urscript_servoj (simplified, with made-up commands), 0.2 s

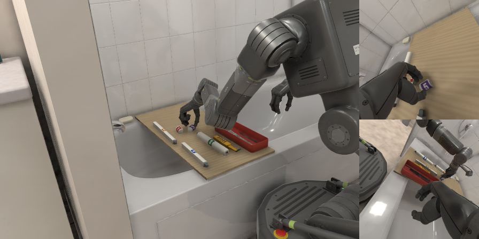R joints 17 43 -9 123 68 -76 -47, 398 -208 114, 0 0 -100, 27 96 0, 34, tips 15 22 124, 24 71 125, 6 71 125, -10 40 66, -21 39 59. L joints 58 3 -37 67 -10 -75 61, 683 102 50, -1 1 -100, -90 -43 0, 31, tips 15 -24 124, 24 -69 125, 6 -69 125, -10 -40 66, -22 -39 59. Torso joints 52. Base. Camera -392 860 660, 77 -50 -41, -57 -82 -8
right: servoj([0.2905, 0.7420, -0.1562, 2.1448, 1.1800, -1.3225, -0.8119])
right: rq_move(165)
right: set_thumb([0.015, 0.022, 0.124])
right: set_index([0.024, 0.071, 0.125])
right: set_middle([0.006, 0.071, 0.125])
right: set_ring([-0.010, 0.040, 0.066])
right: set_little([-0.021, 0.039, 0.059])
left: servoj([1.0180, 0.0459, -0.6505, 1.1635, -0.1792, -1.3102, 1.0714])
left: rq_move(174)
left: set_thumb([0.015, -0.024, 0.124])
left: set_index([0.024, -0.069, 0.125])
left: set_middle([0.006, -0.069, 0.125])
left: set_ring([-0.010, -0.040, 0.066])
left: set_little([-0.022, -0.039, 0.059])
set_torso([0.052])
set_base([0.000, 0.000, 0.0000])

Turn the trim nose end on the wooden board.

right: rq_move(164)
right: set_index([0.024, 0.070, 0.125])
right: set_little([-0.022, 0.039, 0.059])
left: servoj([1.0145, 0.0341, -0.6543, 1.0938, -0.1937, -1.2466, 1.0922])
left: rq_move(191)
left: set_thumb([0.015, -0.026, 0.124])
left: set_index([0.024, -0.065, 0.125])
left: set_middle([0.006, -0.064, 0.125])
